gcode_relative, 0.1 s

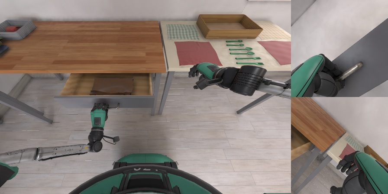R 467 -222 899, 25 3 -97, 95 16 25, 44, tips 15 18 125, 21 76 126, 4 76 126, -13 77 122, -28 78 109. L 438 230 706, 87 1 -50, -50 1 -87, 0, tips 14 -41 123, 20 -48 124, 4 -48 122, -12 -52 120, -27 -53 109. Base. Head 0 49. Camera 137 0 1268, 55 0 -84, 0 -100 0

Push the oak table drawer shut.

T1 G91 G1 X0.0 Y0.0 Z0.0 A0.0 B0.0 C0.0 S43.5
T2 G91 G1 X6.1 Y0.1 Z0.0
